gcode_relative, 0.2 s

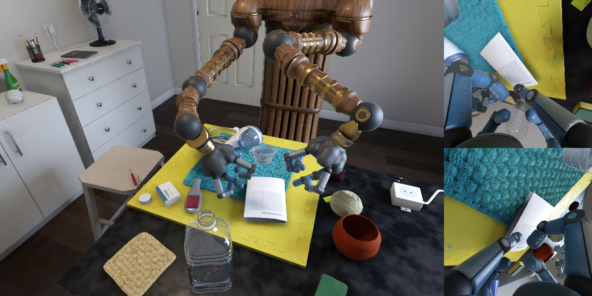R 818 5 834, -20 54 -82, 6 84 54, 14, tips 0 0 179, 34 0 132, 0 34 132, -34 0 132. L 783 188 878, 25 -52 -82, -34 74 -57, 15, tips 0 0 179, 34 0 132, 0 -34 132, -34 0 132. Camera 1476 240 1468, -75 -34 -57, -40 92 -3

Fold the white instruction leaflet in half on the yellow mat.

T1 G91 G1 X7.6 Y-26.6 Z23.2 A0.0 B0.0 C0.0 S14.7
T2 G91 G1 X-22.0 Y6.2 Z20.1 A0.0 B0.0 C0.0 S14.8
